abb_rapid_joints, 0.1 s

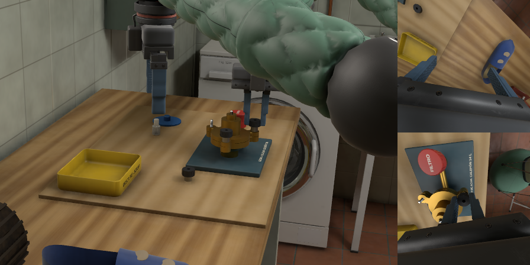R joints -25 111 29 136 104 -78 -23, 517 -369 100, 0 0 -100, -97 23 0, 24. L joints 107 21 -87 92 -74 98 -108, 764 -57 247, 0 0 -100, 0 100 0, 110. Torso joints 562. Camera 854 987 553, -15 -93 -33, -99 14 4
T_ROB_R: MoveAbsJ [-25.2,111.2,28.9,136.0,104.3,-77.8,-22.5], vmax, fine, tool0;
T_ROB_R: g_MoveTo 24.3;
T_ROB_L: MoveAbsJ [106.7,21.2,-87.4,91.5,-74.4,98.0,-108.3], vmax, fine, tool0;
T_ROB_L: g_MoveTo 110.0;
Set_torso [562.2];

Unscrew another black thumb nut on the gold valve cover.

T_ROB_R: MoveAbsJ [-27.2,109.8,31.3,136.1,103.6,-79.1,-50.6], vmax, fine, tool0;
T_ROB_R: g_MoveTo 14.5;
T_ROB_L: MoveAbsJ [106.6,21.3,-87.4,91.6,-74.5,97.9,-108.3], vmax, fine, tool0;
Set_torso [563.3];
